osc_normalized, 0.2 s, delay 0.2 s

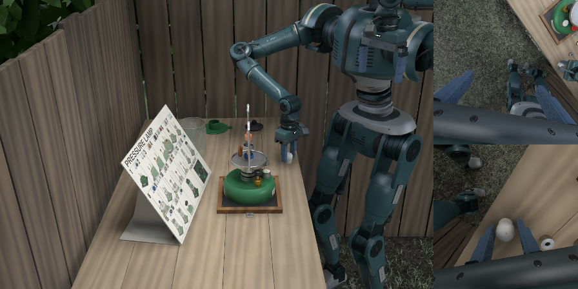R 301 -102 25, 0 0 -100, 98 19 0, 39. L 314 273 449, 0 0 -100, 0 -100 0, 110. Base. Camera 1360 1083 881, -48 -76 -45, -83 55 -4

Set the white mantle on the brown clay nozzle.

[0.000, 0.000, 0.000, 0.000, 0.000, 0.000, 0.53, 0.000, 0.000, 0.000, 0.000, 0.000, 0.000, -1.00, 0.000, 0.000, 0.000]
